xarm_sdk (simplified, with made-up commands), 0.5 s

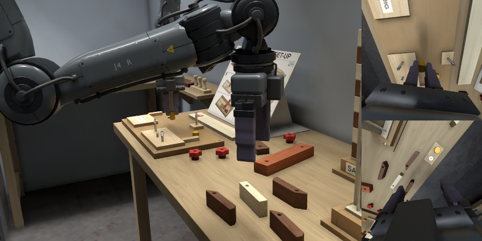R 451 -49 999, 0 0 -100, 0 -100 0, 94. L 24 513 891, 0 0 -100, 88 48 0, 21. Base. Camera 610 -675 1222, -41 87 -27, 91 41 -6
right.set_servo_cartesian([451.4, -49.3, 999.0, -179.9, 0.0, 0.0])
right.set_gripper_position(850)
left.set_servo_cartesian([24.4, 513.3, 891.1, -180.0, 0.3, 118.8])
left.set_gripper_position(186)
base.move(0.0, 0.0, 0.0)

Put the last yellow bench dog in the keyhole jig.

right.set_servo_cartesian([451.5, -49.4, 999.0, -180.0, 0.0, 0.0])
left.set_servo_cartesian([-48.4, 641.7, 885.9, -180.2, 0.2, 129.2])
left.set_gripper_position(0)
base.move(0.0, 0.2, 0.0)
